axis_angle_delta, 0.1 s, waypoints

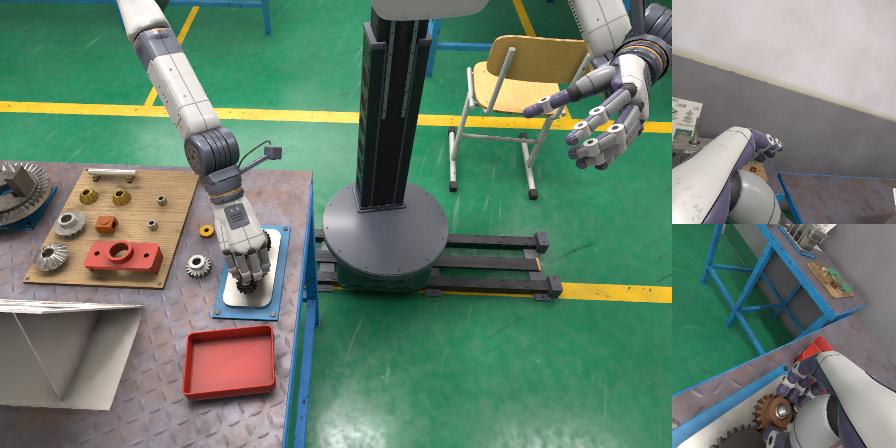R 491 -411 820, 0 0 -100, 96 29 0, 36, tips 15 21 124, 21 73 125, 4 73 125, -13 72 121, -28 76 109. L 603 -5 1184, 9 -89 -44, -93 8 -36, 96, tips 15 12 123, 21 -106 124, 4 -106 125, -13 -107 122, -28 -104 102. Base. Camera 1004 -337 1547, -62 10 -78, 15 99 0

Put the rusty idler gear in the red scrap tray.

right position: 0.0 0.0 0.0; gripper: 2.6; thumb: 0.0 0.5 0.0; index: 0.0 -0.6 0.0; middle: 0.0 -0.6 0.0; ring: 0.0 -0.7 0.0; little: 0.0 -0.7 0.0
left position: 0.0 0.0 0.0
base: 0.0 0.0 0.0
